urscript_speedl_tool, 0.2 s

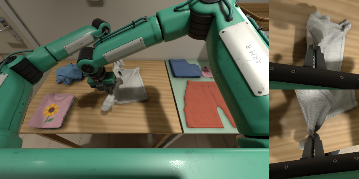R -124 450 325, 16 98 7, 99 -16 -1, 4. L -129 452 577, 16 98 8, 99 -16 -1, 4. Base. Head 0 53. Camera 596, 0 80 60, 100 0 0

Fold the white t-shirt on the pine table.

speedl(in_tool([-0.008, -0.116, 0.080, 0.08, -0.10, -0.01]), a=5) # right
rq_move(255) # right
speedl(in_tool([-0.007, -0.116, 0.080, 0.09, -0.05, 0.00]), a=5) # left
rq_move(243) # left
set_base([0.000, 0.000, 0.00])
set_head([0.00, 0.00])
